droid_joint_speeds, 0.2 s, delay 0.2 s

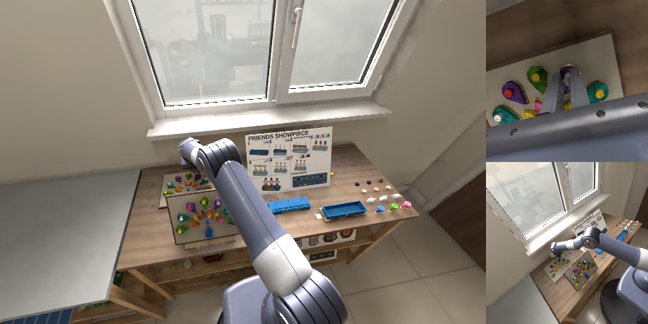R joints -24 74 41 -9 49 29, 711 257 62, 31 0 -95, 0 -100 0, 12. Torso joints 497. Base. Camera 22 140 785, 69 -12 -71, -17 -98 0

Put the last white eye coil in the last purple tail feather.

[-0.01, 0.03, 0.00, -0.03, -0.05, 0.03, 0.93, 0.000, 0.000, 0.000, 0.00]
